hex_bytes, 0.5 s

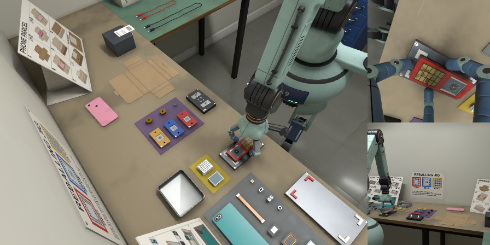R 176 704 407, 1 100 0, -78 0 -62, 62, tips 0 -39 141, 34 20 141, -34 20 141. Base. Camera 1548, -5 81 58, 100 6 0

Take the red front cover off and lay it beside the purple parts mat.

7FE7FE817800800800A2980085379A7CA7D67B28377D77B2800800800
